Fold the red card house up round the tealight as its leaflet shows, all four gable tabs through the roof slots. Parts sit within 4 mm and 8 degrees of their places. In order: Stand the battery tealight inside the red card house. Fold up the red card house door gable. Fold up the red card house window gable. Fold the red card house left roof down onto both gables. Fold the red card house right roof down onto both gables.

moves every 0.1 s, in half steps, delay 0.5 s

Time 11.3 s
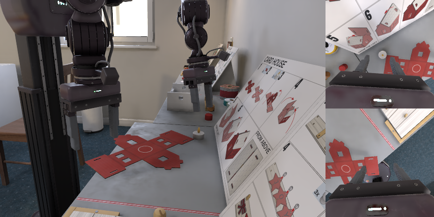C515 R462552366500600500428500430080e399453343 L530553427515598485431500428060e518446501

hold
hold
hold
hold
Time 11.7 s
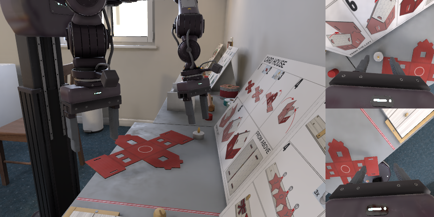C515 R462553366500600500428500430080e399453343 L528560424517597483429500429060e518452499

R497496503 L499498502
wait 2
L499498502
hold
L499502502
L497528505
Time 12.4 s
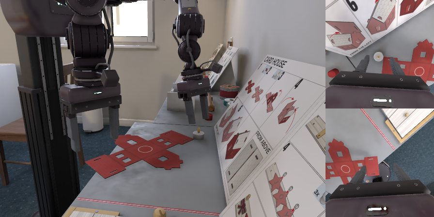C515 R462553366500600500428500430080e399453343 L528560424517597483429500429060e518452499

L498556507
L499558506498498500500
L499542504
L499520504
L499504502
hold
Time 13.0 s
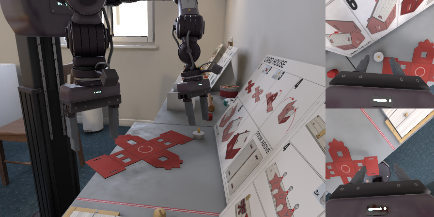C515 R462552366500600500428500430080e399453343 L528563425517597483429500429060e518453499

L499498502500500500497
hold
hold
hold
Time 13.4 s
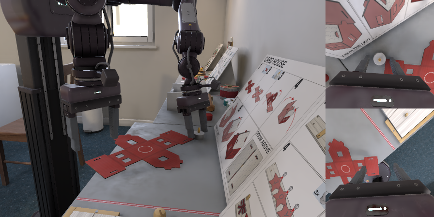C515 R462553366500600500428500430080e399453343 L528572426517597483430500429060e517459498

hold
L498498500500500500497
hold
L498500500500500500497
L499500502e500494490
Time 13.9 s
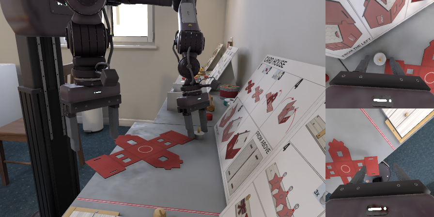C515 R462552366500600500428500430080e399453343 L528572426517597483430500429060e517459498

L499498502500500500497e500494490
Le499500496
R499498502 L499498502500500500497
hold
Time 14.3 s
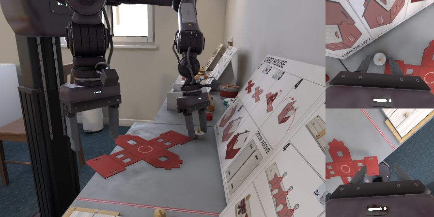C515 R462552366500600500428500430080e399453343 L528572425517597483430500429054e517459498

L499500502500500500497
hold
L498498500500500500497
hold
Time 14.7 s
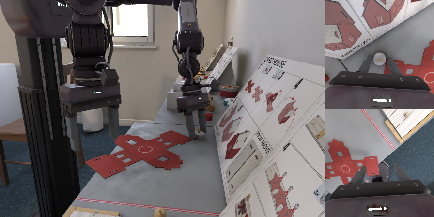C515 R462552366500600500428500430080e399453343 L528572425517597483430500429048e517458497

L499498502500500500497
hold
L499498502500500498497
hold
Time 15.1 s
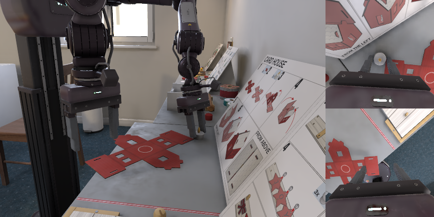C515 R462553366500600500428500430080e399453343 L528572426517597483430500429042e517459497

hold
hold
hold
L496494499500506500500
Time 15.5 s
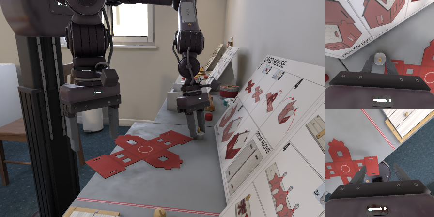C515 R462553366500600500428500430080e399453343 L528572426517597483430500429036e517459497

L493490498500512500500
L486480495500518500500
L482474492500526500500
L476470487498534500500
L469472485500536500500
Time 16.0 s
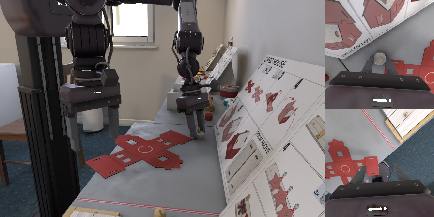C515 R462553366500600500428500430080e399453343 L528572426518597483429500429035e517459497

L467472483500536500500e500496500
L465476484500538502500
L465480484500538500500
L465484482500536500500
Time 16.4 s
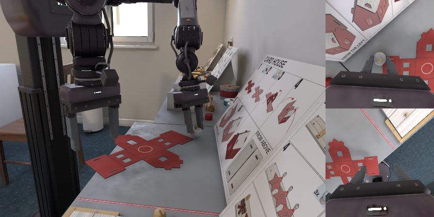C515 R462553366500600500428500430080e399453343 L525568424514597480419500442035e517456498

L460488481500536500500
L460490479500536500500
L460492481500536500500
L460494481500538500500e495490472
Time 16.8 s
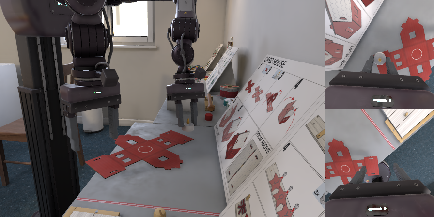C515 R462553366500600500428500430080e399453343 L517562420508597477405500468035e517453498

L461498483498538500500e493488471
L460498481498536500500e493492471
L460500481500536500500
L460502481500536500500
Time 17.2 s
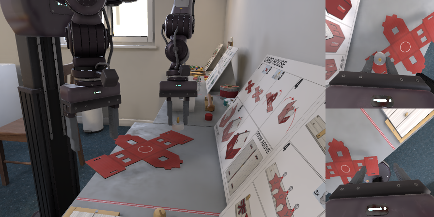C515 R462553366500600500428500430080e399453343 L509560415501597476400500495035e517451495

L461506483500536500500
L461506485500536500500
L461510485500536500500
L463514484500536500500
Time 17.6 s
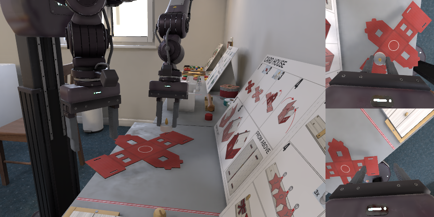C515 R462552366500600500428500430080e399453343 L500560410494597476403500524035e515449489

L470516487500534500500
L477516491498528500500
L487514497498520499500e491504480
L492510500500512498500e493502481
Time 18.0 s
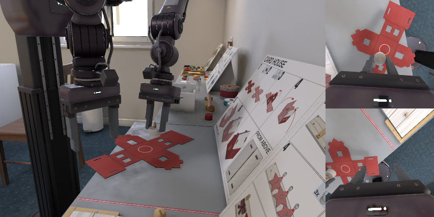C515 R462553366500600500428500430080e399453343 L492561406488597479413500550035e513449482

Le497500488
hold
hold
hold
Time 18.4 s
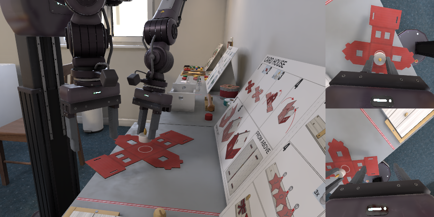C515 R462553366500600500428500430080e399453343 L486565403483597482428500569035e510451475

hold
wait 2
L503522503
L503540505
L501530506e498530499
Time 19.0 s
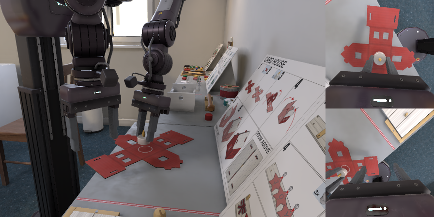C515 R462553366500600500428500430080e399453343 L485566403483597483430500571035e509451473

L501508504500500500527e500518502
Le500508498
hold
hold
hold
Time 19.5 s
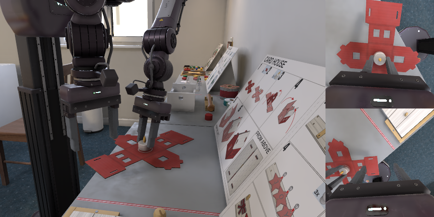C515 R462553366500600500428500430080e399453343 L486572403483597483430500571035e509454472

hold
L499498502
hold
hold
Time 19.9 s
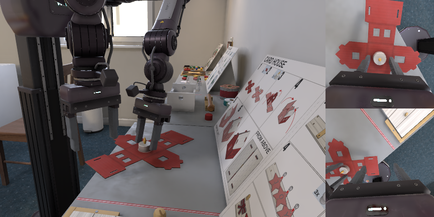C515 R462553366500600500428500430080e399453343 L486572403483597483430500571062e509456472

R500500516 L500482502
R502504533 L503464505500500500540
R503508555 L517450520501500498540
R504510573 L532448537507500494540
R506510583e545510516 L550466554508500492540
R506512585e550508519 L563494565510500489540
R506512583 L569508570512502489538e512502530
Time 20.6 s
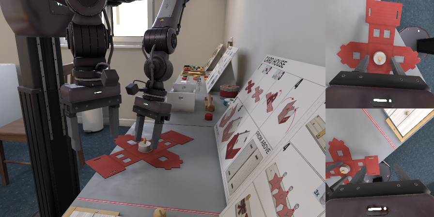C515 R462553368500600500428500430080e399454343 L486570403483597483430500571062e509455473

R506512581 L571510569512500489500e516514539
R506512581 L566510566512500489500e516516539
R504516583 L560508561512500489500e512512532
R504518582500498498500 L544506547508500492500e508514525
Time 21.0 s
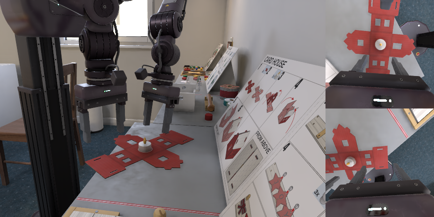C515 R464555383500600500428500430080e407456345 L495561412488598488430500571079e512447479

R503520580 L528502530505500495500e503510514
R504526573 L512500514e500504502
R504530565 L501500504e500506498
R501526545
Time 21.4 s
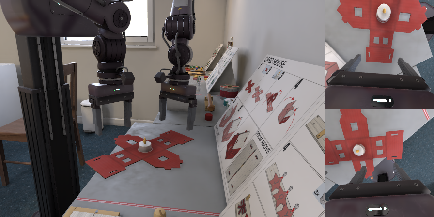C515 R465559401500600500428500430080e418459351 L510564427496600496430500572110e515448488

R500520525
R498512509
hold
hold
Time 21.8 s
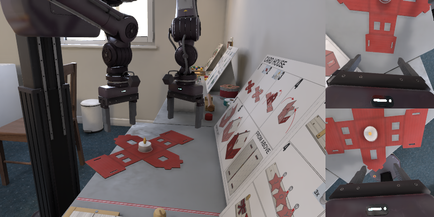C515 R466564418500600499429500430080e429465360 L516565432499600500430500572110e516450492

L498498500
hold
hold
hold
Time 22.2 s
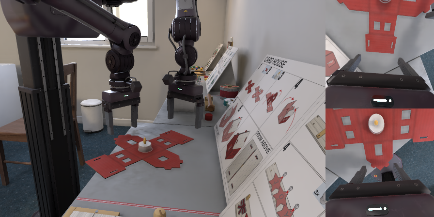C515 R467568423500600500429500430080e433469365 L516565432499600500430500572110e516450492

hold
R498498499
L496498499
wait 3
L498520500500500498500
L498540500501500498500
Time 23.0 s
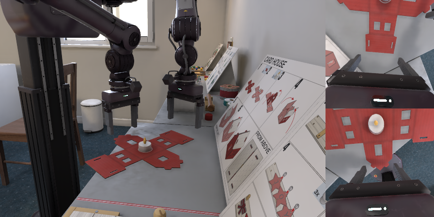C515 R467568423500600500429500430080e433469365 L516565432499600500430500572110e516450492

L498546500
L498538499
L498524500
L498512500
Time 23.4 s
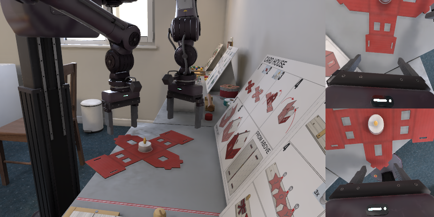C515 R467568423500600500429500430080e433469365 L516565432500600499430500572110e516450492

hold
hold
R500500500
L496504501500500498497
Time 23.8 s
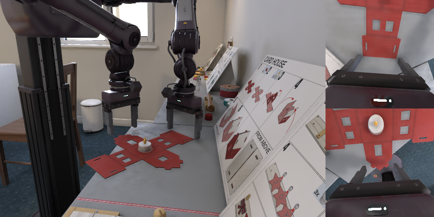C515 R467568423500600500429500430080e433469365 L516574432500600501430500571110e515456489

hold
hold
hold
L499504502500500500497
hold
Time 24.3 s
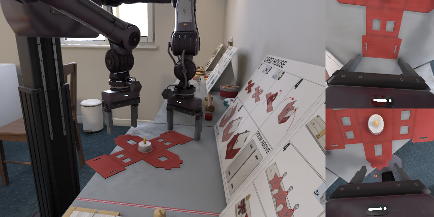C515 R467568423501600500429500430080e433469365 L516575432500600500430500572110e515457489

L498504500500500498497
hold
L498504500500500500497
hold
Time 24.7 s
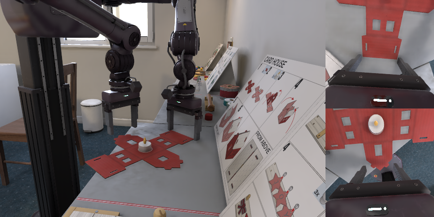C515 R467568423500600500429500430080e433469365 L516575432501600500430500572107e515457489

hold
L498504500500500500496
L498504500500500500508
hold
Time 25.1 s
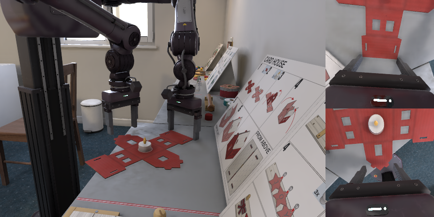C515 R467568423501600500429500430080e433469365 L516575432500600500430500572101e515457488

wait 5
R492524508
R487544514500502502500
R490536511
R497516503
R498506500
hold
R498502499500500500500
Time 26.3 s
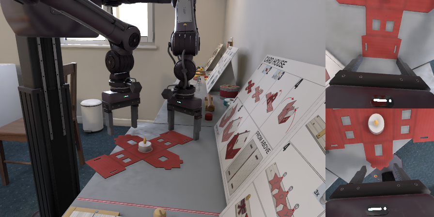C515 R466570423500600500429500430080e433470366 L516575432500600500430500572101e515457489

R498502499500500500497
hold
hold
hold
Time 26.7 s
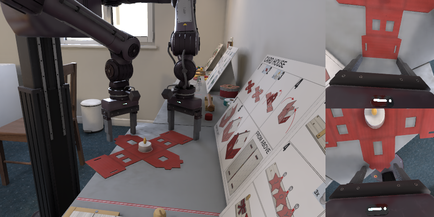C515 R465575425500600500428500430080e433473367 L516575432500600500430500572101e515457488

R498502500
hold
R498502499498500500497
hold
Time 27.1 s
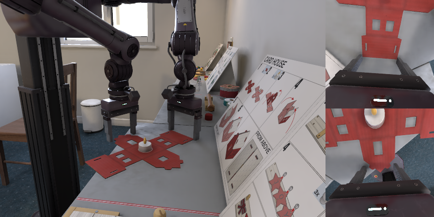C515 R465575425501600501428501430080e433473366 L516575432500600500430500572101e515457488

R496502499500500502497
hold
R495502497498500500497
R495502497498500500500
R495502497499500502497
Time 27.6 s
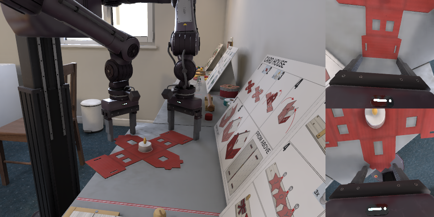C515 R465575425501600500428501430075e433473367 L516575432500600500430500572101e515457488

hold
R497502497498500500497
hold
R497502497500500500497
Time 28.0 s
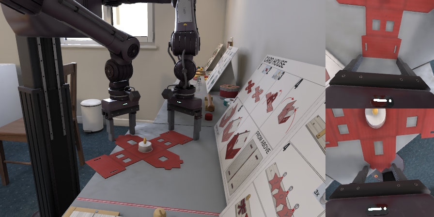C515 R465575425501600501428501430069e433473367 L516575432500600500430500572101e515457489

hold
hold
hold
R497496497
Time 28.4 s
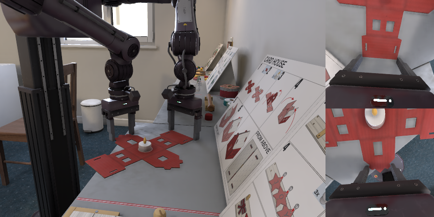C515 R465575425501600500428501430064e433473367 L516575432500600500431500572101e515457488

R497486497
R499476496
R501470496
R504466493
R508462490
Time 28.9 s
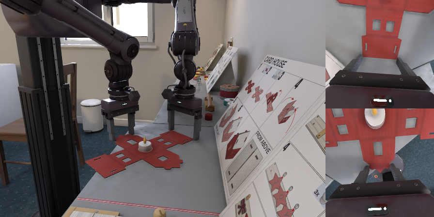C515 R465575425501600501428501430063e433473366 L516575432500600500430500572101e515457488

R515460484
R519460479
R523464476
R526470473
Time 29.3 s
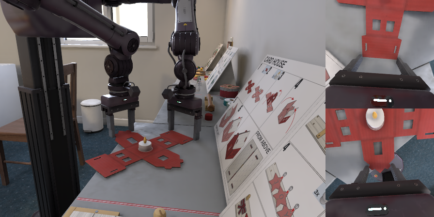C515 R466571424501600501428501430063e433471365 L516575432500600500430500571101e515457489

R528476471 L497504503
R531480468
R531488466
R531496466
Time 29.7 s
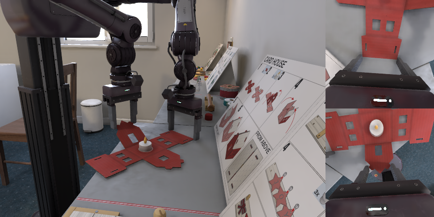C515 R468562421500600500428500430063e432466363 L516575432500600500430500571101e515457488

R531504466
R529508468
R526514471
R521516476
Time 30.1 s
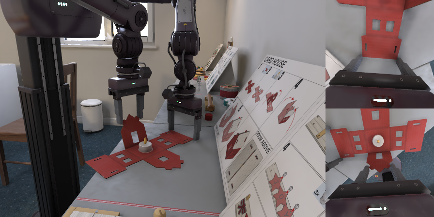C515 R475557414500600500428500430063e431462361 L516575432500600500430500571101e515457489

R515516484
R508512490
R503508495
R498504499500500500521
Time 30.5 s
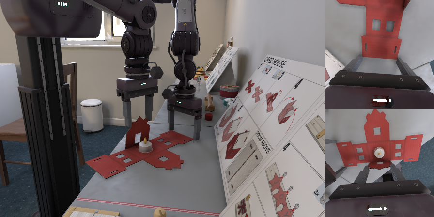C515 R482556407500600501428501430063e431461361 L516575432500600500430500571101e515457489

hold
hold
hold
hold
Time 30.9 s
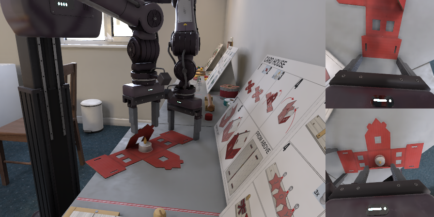C515 R486559403501600500428501430063e431462362 L516575432500600500430500572101e515457489

R499500502
hold
hold
hold
